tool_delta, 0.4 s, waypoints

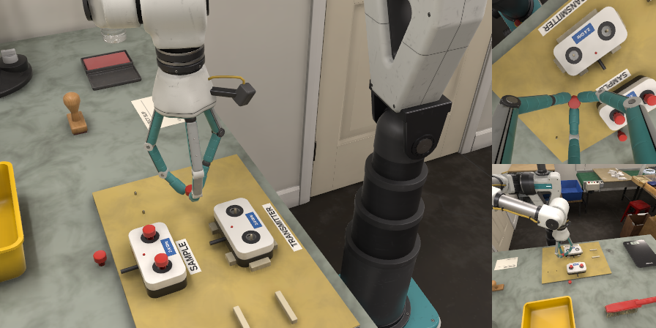R -85 512 612, -1 100 0, -67 0 -74, 12, tips 0 -11 198, 10 6 199, -12 7 198. Camera 587, -1 61 79, 100 1 0

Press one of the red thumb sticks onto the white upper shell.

R556468498500500500488t500514495i481489492m519488492
